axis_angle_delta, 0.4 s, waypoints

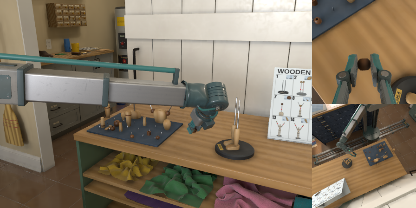R 670 -563 80, 52 46 -72, 77 -62 15, 20. Base. Camera -230 -880 474, 84 45 -30, 46 -89 -2

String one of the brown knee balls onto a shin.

position: 2.1 -4.4 7.5; rotation: -0.96 0.28 0.02 27.7; gripper: 0.0
base: 0.0 0.0 0.0
